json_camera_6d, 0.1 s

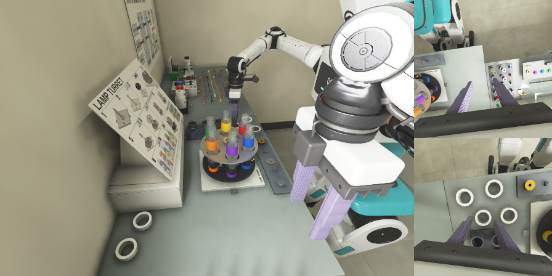R 136 -93 967, 6 81 58, -18 58 -79, 63. L 168 124 331, 5 82 58, 8 57 -82, 60. Base. Camera 547, -5 -81 -58
{"right": {"position": [0.136, -0.093, 0.967], "rotation": [0.982, 0.061, -0.178, -0.180, 0.583, -0.792], "gripper": 0.063}, "left": {"position": [0.168, 0.124, 0.331], "rotation": [0.996, -0.086, 0.040, 0.082, 0.572, -0.816], "gripper": 0.060}, "base": [0.000, 0.000, 0.000]}

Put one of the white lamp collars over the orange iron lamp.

{"right": {"position": [0.136, -0.090, 0.968], "rotation": [0.982, 0.060, -0.177, -0.179, 0.584, -0.792], "gripper": 0.063}, "left": {"position": [0.168, 0.124, 0.331], "rotation": [0.996, -0.086, 0.040, 0.082, 0.572, -0.816], "gripper": 0.060}, "base": [0.000, 0.000, 0.000]}
